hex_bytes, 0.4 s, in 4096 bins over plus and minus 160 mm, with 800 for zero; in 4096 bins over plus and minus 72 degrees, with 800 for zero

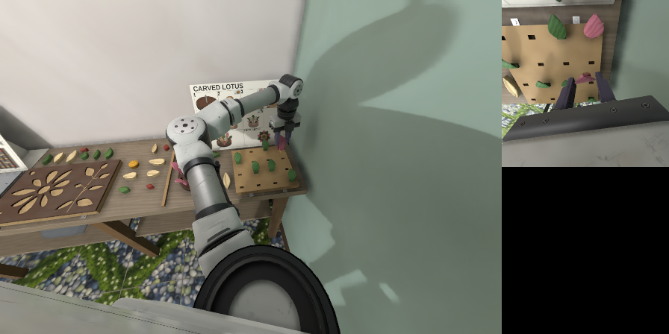R 131 465 544, 2 100 -3, 94 -1 35, 37. Base. Camera 1389, 0 76 65, 100 0 0

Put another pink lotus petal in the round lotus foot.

7BA4057D77BC7F62CCAC4800800800
